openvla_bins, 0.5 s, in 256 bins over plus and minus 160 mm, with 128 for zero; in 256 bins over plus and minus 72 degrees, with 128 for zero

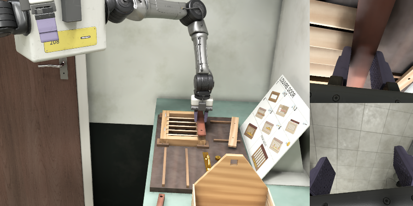R -248 -164 887, 11 94 33, 28 29 -91, 94. L 208 69 1729, -2 92 40, 100 5 -5, 33. Base. Camera 840, 2 -92 -40

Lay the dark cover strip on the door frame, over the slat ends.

128 128 128 128 128 128 255 128 140 134 128 127 128 0 128 128 128
